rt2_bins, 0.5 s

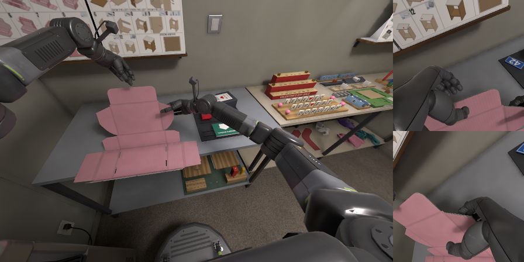R 625 26 987, 2 97 -25, 90 -12 -42, 50, tips 15 14 124, 21 79 125, 4 79 126, -12 79 122, -28 82 110. L 701 150 1108, -8 -35 -93, -100 0 9, 34, tips 15 -22 125, 21 -71 126, 4 -72 125, -12 -72 122, -27 -74 109. Base. Head -12 44. Camera 95 -17 1381, 67 -15 -73, -21 -98 1

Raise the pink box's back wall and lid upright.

0 128 128 128 128 128 128 123 128 128 128 128 128 128 128 128 128 128 128 128 128 128 128 122 125 88 128 122 121 217 128 123 128 128 135 128 128 132 128 128 133 128 128 132 128 128 128 128 128 128
